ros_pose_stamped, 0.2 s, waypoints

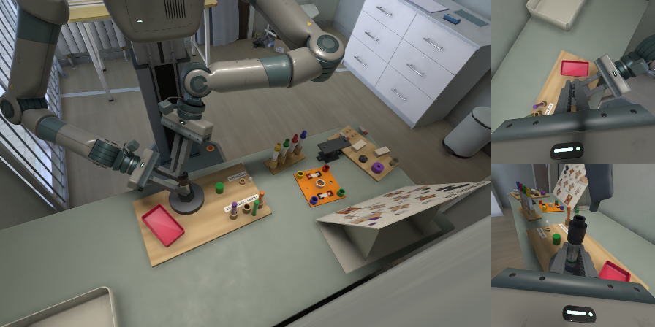R 522 -67 93, 50 77 -41, 84 -55 0, 25. L 534 -84 220, 29 -37 -88, -80 -60 -1, 9. Base. Camera 992 -122 847, -53 29 -80, 39 92 8
right_pose: {position: {x: 0.5218, y: -0.0667, z: 0.0926}, orientation: {x: -0.738, y: -0.399, z: -0.478, w: 0.261}}
right_gripper: {position: 0.0252}
left_pose: {position: {x: 0.5344, y: -0.0845, z: 0.2198}, orientation: {x: 0.869, y: -0.432, z: 0.218, w: 0.104}}
left_gripper: {position: 0.0094}
base: {forward: 0.0000, left: 0.0000, turn_left: 0.000}

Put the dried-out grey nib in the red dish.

right_pose: {position: {x: 0.5217, y: -0.0669, z: 0.0927}, orientation: {x: -0.738, y: -0.398, z: -0.478, w: 0.261}}
right_gripper: {position: 0.0000}
left_pose: {position: {x: 0.5579, y: -0.1083, z: 0.2165}, orientation: {x: 0.826, y: -0.516, z: 0.194, w: 0.115}}
left_gripper: {position: 0.0000}
